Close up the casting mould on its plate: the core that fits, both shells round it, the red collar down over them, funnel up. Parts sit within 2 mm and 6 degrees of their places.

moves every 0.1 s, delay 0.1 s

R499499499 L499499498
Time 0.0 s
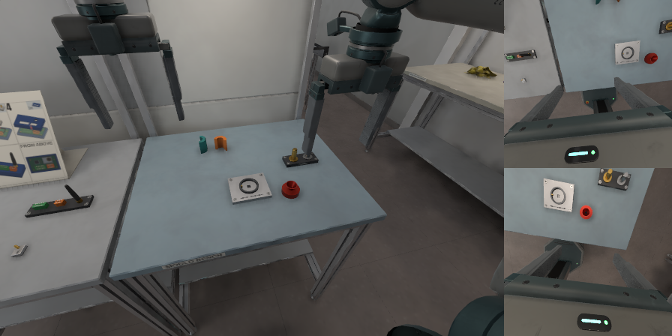C542 R549564339500600500597500525128e629511318 L449551343500600500597500525128e386499288

B500500505
B500500517
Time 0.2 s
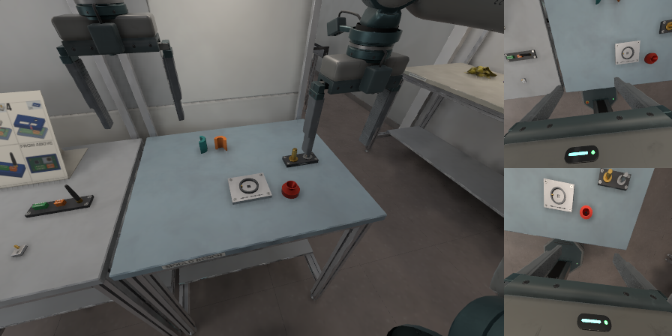C542 R549564339500600500597500525128e629511318 L449551343500600500597500525128e386499288

R499499498 B500500534
B500500549
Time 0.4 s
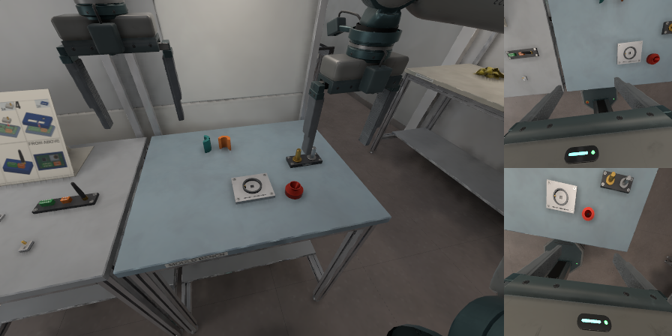C542 R548564339500600500597501525128e630511317 L449551343500600500597500525128e386499290

B500500561
B500500567
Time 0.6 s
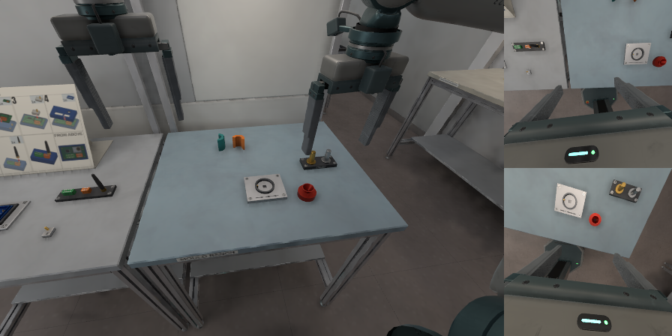C542 R548564339500600500597500525128e631511315 L449551343500600500597500525128e387499291

B500500569
B500500565
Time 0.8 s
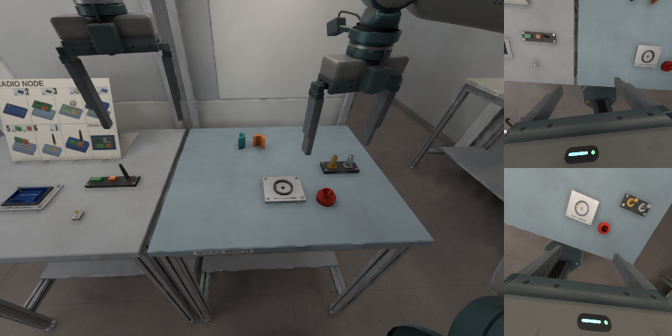C542 R548564339500600500597500525128e632511315 L449551343500600500597500525128e387499291

L501499499 B500500557
B500500545
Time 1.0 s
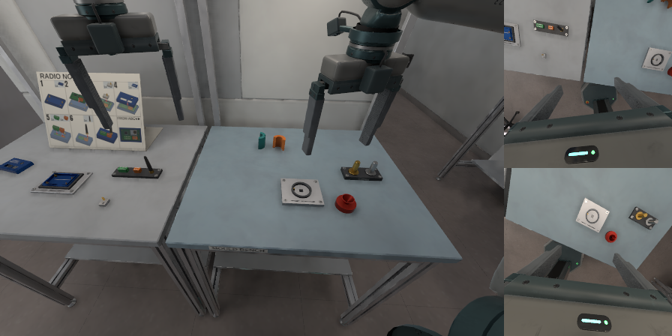C542 R549564339500600500597500525128e632511315 L449551343500600500597500525128e387499291

B500500529
B500500512
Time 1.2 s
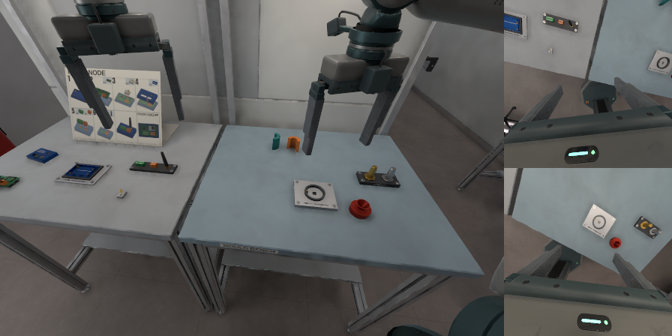C542 R549564339500600500597500525128e631511317 L449551343500600500597500525128e387499290

hold
hold
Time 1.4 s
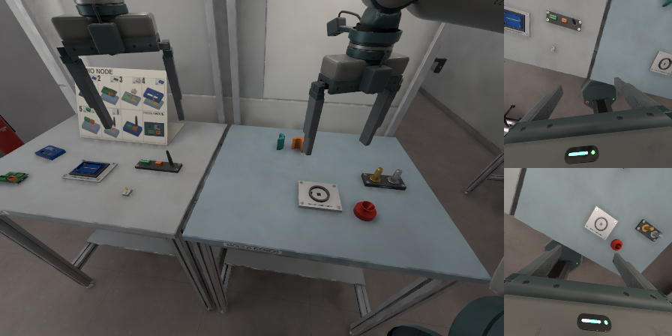C542 R549564339500600500597500525128e630511318 L449551343500600500597500525128e386499288

hold
hold
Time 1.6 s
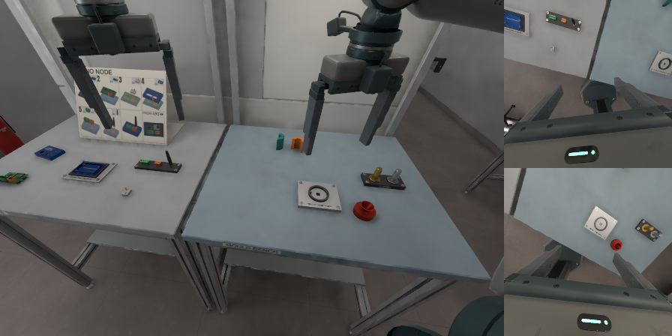C542 R549564339500600500597500525128e629511318 L449551343500600500597500525128e385499288

R501500500500502500492
R512508506500511500500
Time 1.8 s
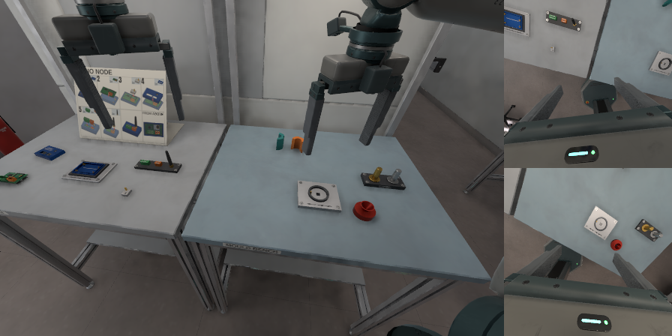C542 R549564339500600500597500525128e629511318 L449551343500600500597500525128e386499288

R525517513500523500489
R536526520500533500500
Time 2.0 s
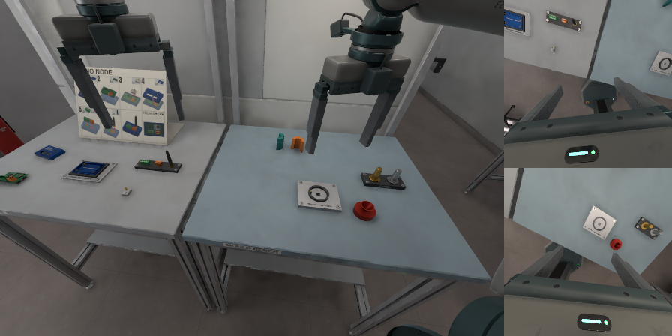C542 R551565341500600500598500518110e631512318 L449551343500600500597500525128e386499288

R542530524500539500489e525525485
R545532526500541500500e524525484
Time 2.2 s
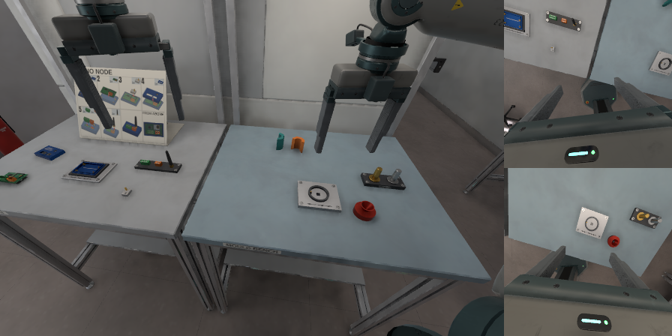C542 R556569343500600499600500503109e635516316 L449551343500600500597500525128e386499288

R545531526501542499489
R545531526501542499500
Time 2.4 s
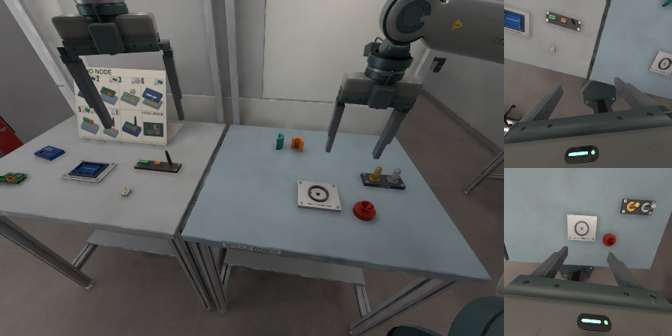C542 R565576350499600499596501471088e639520312 L449551343500600500597500525128e385499288

R544531526501542499489
R545532526500542499500
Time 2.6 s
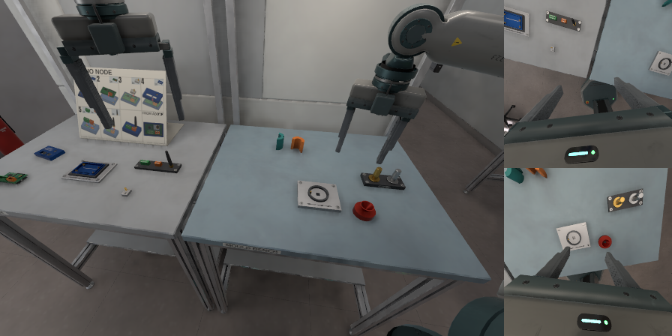C542 R572581353499600499588500453087e643525310 L449551343500600500597500525128e385499288

R545532526500542499489e513518488
R545532526501542499500
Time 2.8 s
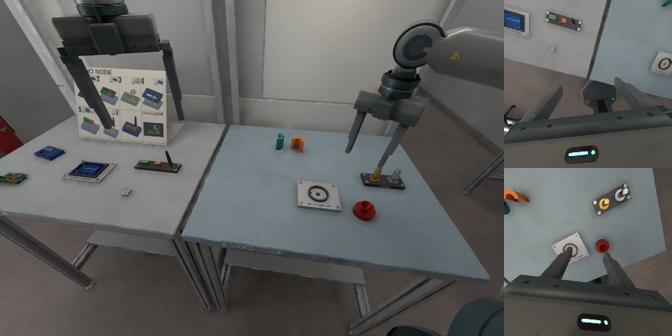C542 R582588359499600499569500427066e647530307 L449551343500600500597500525128e385499288

R545531526501541499490
R545531526501541499500
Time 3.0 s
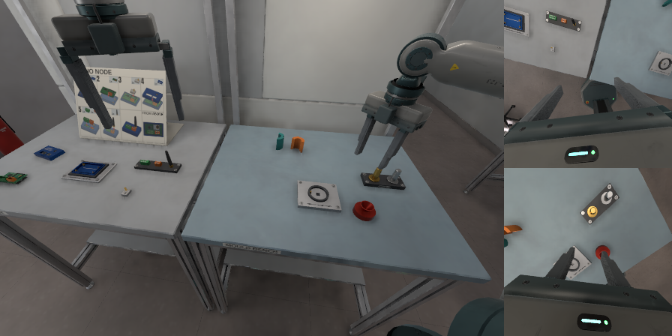C542 R588592363499600499553499415065e649533305 L449551343500600500597500525128e385499288

R544531526501541499491
R541529524501539499500
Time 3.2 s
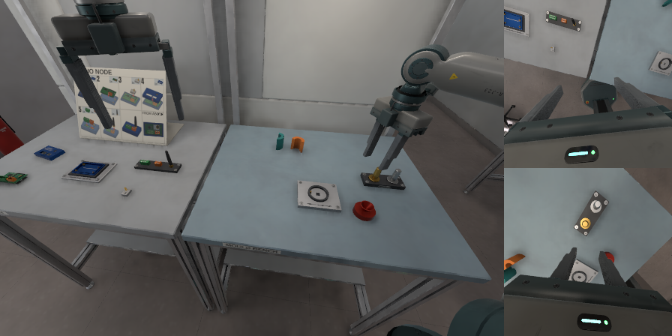C542 R598600369499600499524499403047e650536303 L449551343500600500597500525128e385499288

R536525521501534499500
R524516514501522499500
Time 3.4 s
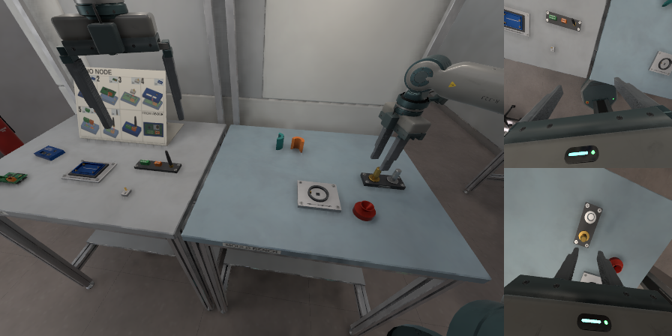C542 R605605373499600499500499400046e651539303 L449551343500600500597500525128e385499288

hold
hold
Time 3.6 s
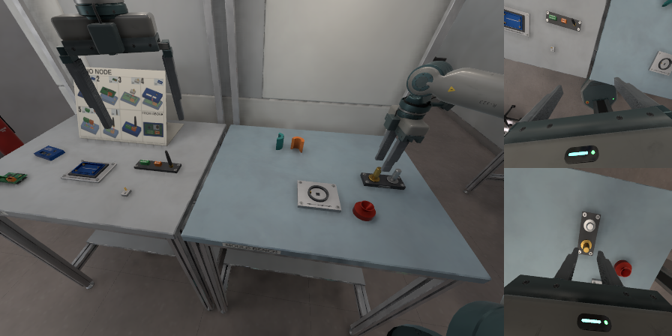C542 R609608376500600499487499401046e651540302 L449551343500600500597500525128e385499288

R499498499501500500500
R499498499501500500500
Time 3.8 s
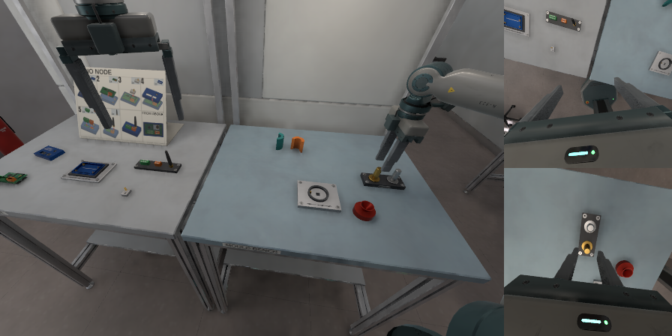C542 R610608376500600499486499401046e652540302 L449551343500600500597500525128e385499288

R499500499
R499512500
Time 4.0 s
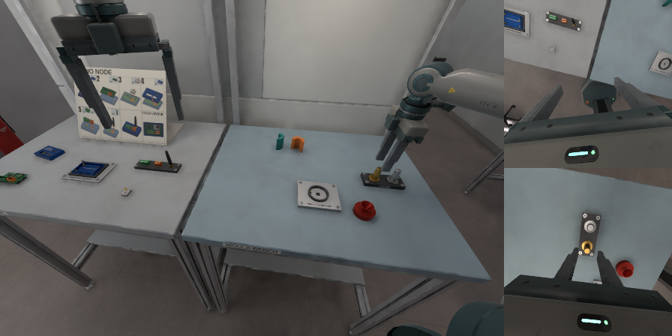C542 R610608376500600500486500401046e652540302 L449551343500600500597500525128e385499288

R499525500e498503504
R500532500e498503504
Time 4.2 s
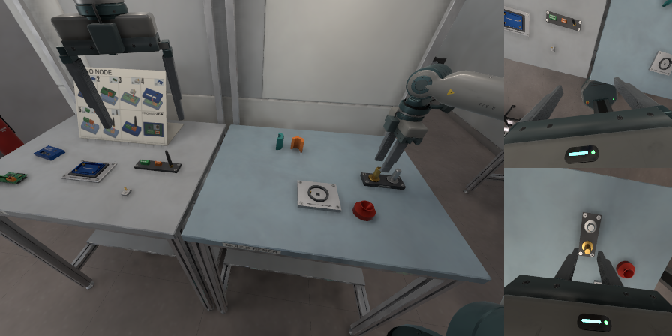C542 R610611377500600500486500401046e652541302 L449551343500600500597500525128e385499288

R500528500
R499517499
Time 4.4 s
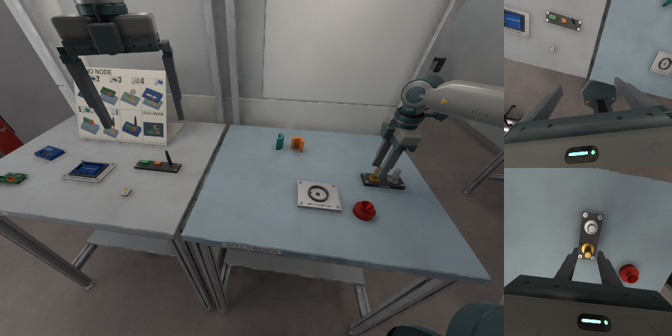C542 R610617377500600500486500401046e652541303 L449551343500600500597500525128e385499288

hold
hold
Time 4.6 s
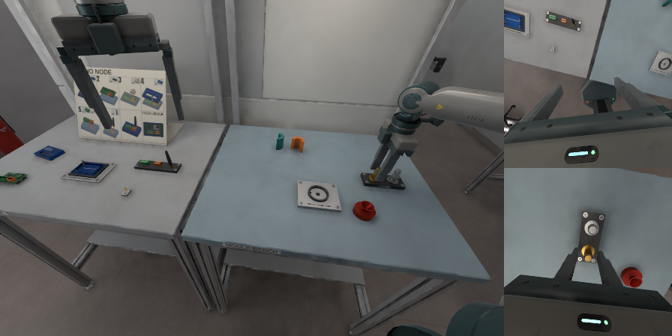C542 R610620377500600500486500401046e651542303 L449551343500600500597500525128e385499288

R500499498500500500460
R500499499500500500460
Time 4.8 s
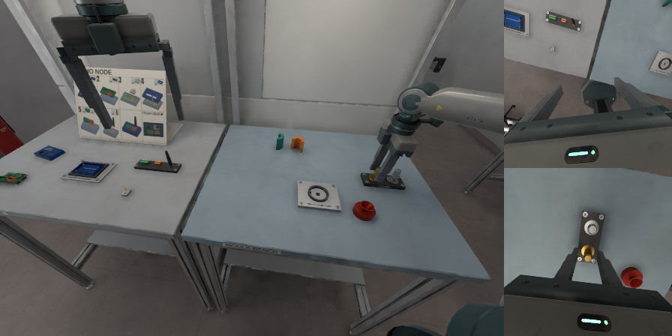C542 R610620377500600500486500401046e651542303 L449551343500600500597500525128e385499288

R500499499500500500460
R499498499500500500482
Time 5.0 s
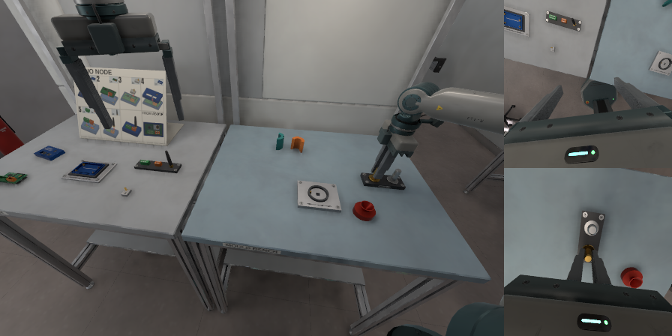C542 R610620377500600500486500401018e652542303 L449551343500600500597500525128e385499288

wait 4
R498497498
hold
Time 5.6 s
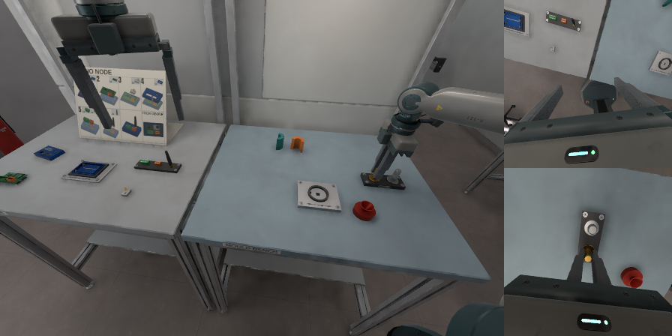C542 R610620377500600500486500401018e651542303 L449551343500600500597500525128e385499288

hold
R499497498
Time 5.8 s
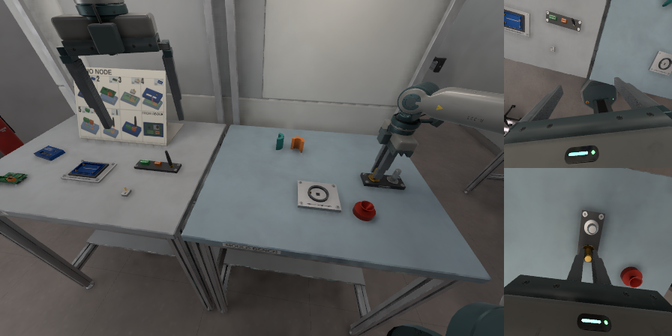C542 R609620377500600500486500401018e651542303 L449551343500600500597500525128e385499288

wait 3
R499487499
R497473499
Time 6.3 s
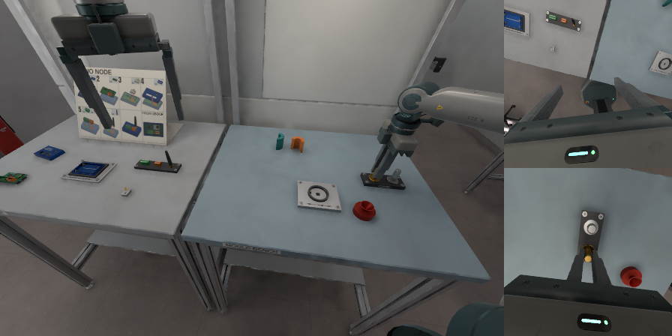C542 R609620376500600500486500401018e652542303 L449551343500600500597500525128e385499288

R487461495
R474458491
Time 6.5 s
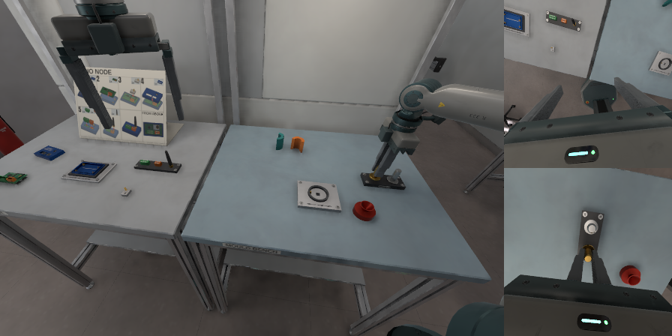C542 R609618376500600500486500401018e652542303 L449551343500600500597500525128e385499288

R459468486
R448483483
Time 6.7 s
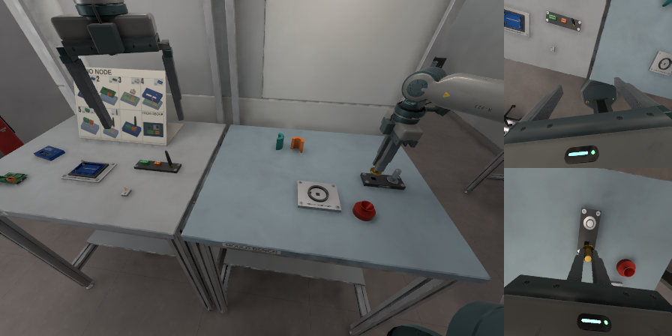C542 R606609375500600500486500401018e651540303 L449551343500600500597500525128e385499288

R442497481
R441504480
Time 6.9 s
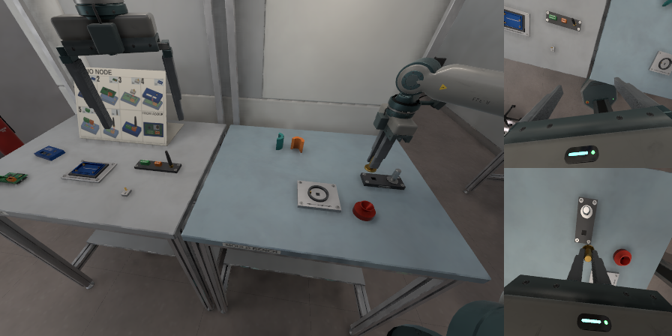C542 R600606374500600500486500401018e649538306 L449551343500600500597500525128e385499288

R440506480
R440506480500501501500
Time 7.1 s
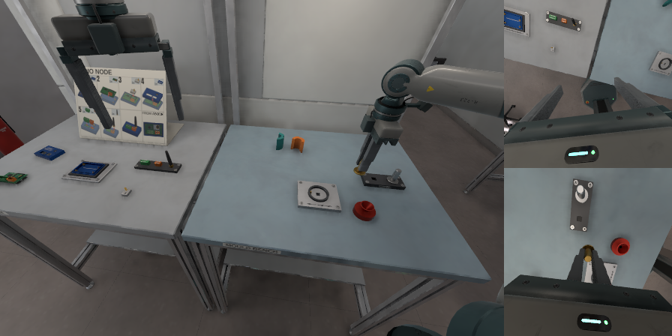C542 R589606370501600500486500401018e647536309 L449551343500600500597500525128e385499288

R440507480
R442510480
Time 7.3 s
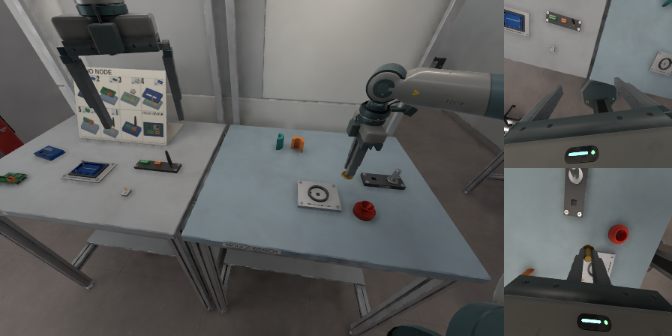C542 R576607366501600500485500401018e643535314 L449551343500600500597500525128e385499288

R452516483
R465521488
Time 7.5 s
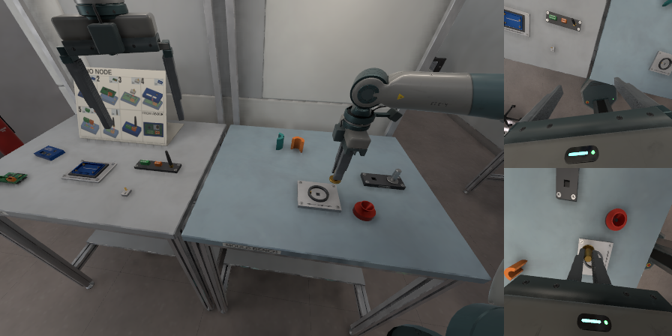C542 R566609363500600500485500401018e638533319 L449551343500600500597500525128e385499288

R480519493
hold
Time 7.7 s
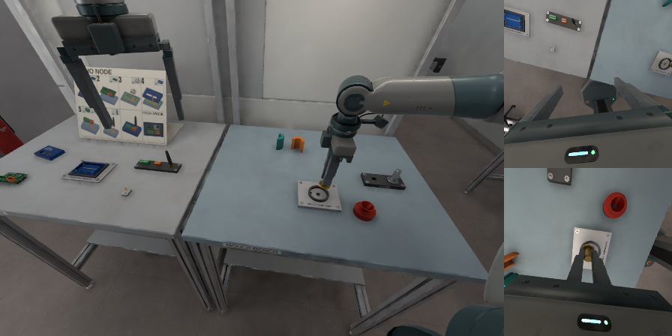C542 R559613360500600500485500401018e635534323 L449551343500600500597500525128e386499288

R497502498
hold
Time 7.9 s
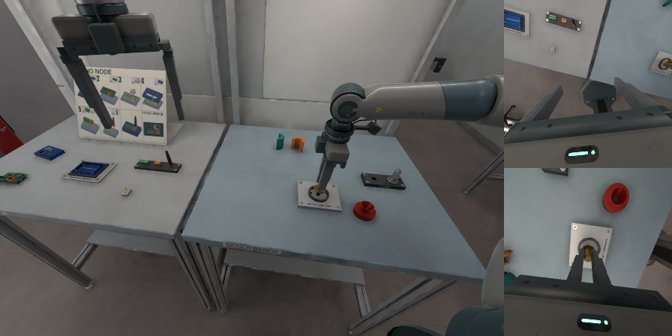C542 R557616360500600500485500401018e633535324 L449551343500600500597500525128e386499288

hold
hold
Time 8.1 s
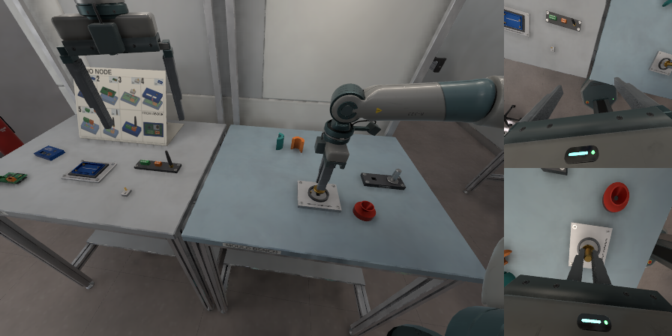C542 R557616360500600500485500401018e633535324 L449551343500600500597500525128e385499288

R499500498
R499501497500499500500
R499502497
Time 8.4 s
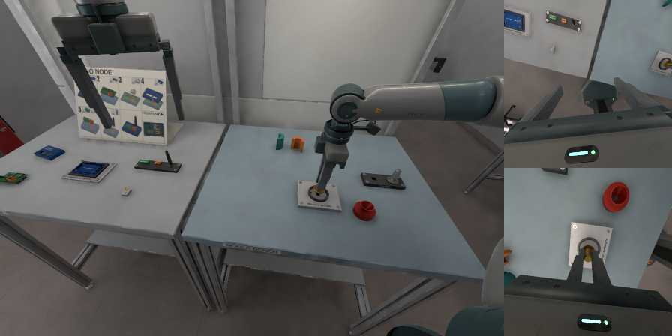C542 R557616360500600500485500401018e633535324 L449551343500600500597500525128e386499288

R499503497
R499505498
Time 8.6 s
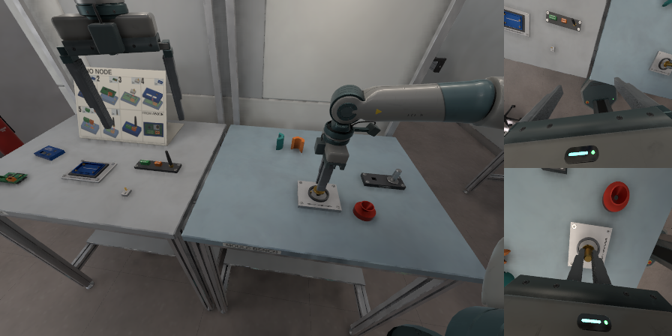C542 R557617359500600500486500401018e633535324 L449551343500600500597500525128e386499288

R500506498
R500506499
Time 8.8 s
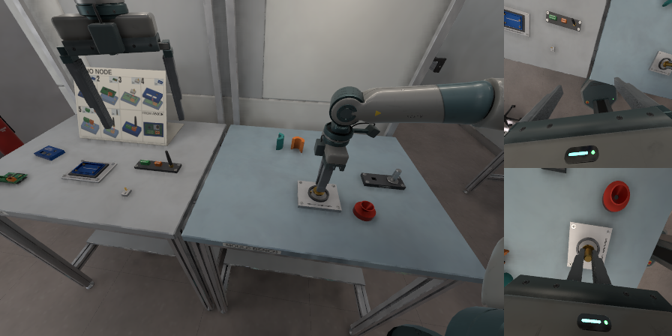C542 R557618359500600500486500401018e633535324 L449551343500600500597500525128e386499288

R500505499
R499505499
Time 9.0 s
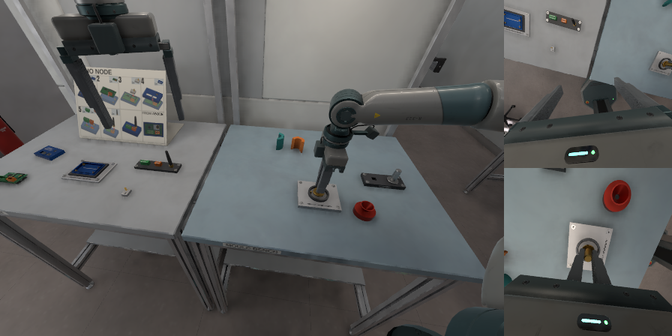C542 R557619359500600500486500401018e633536325 L449551343500600500597500525128e386499288

R499503499
hold
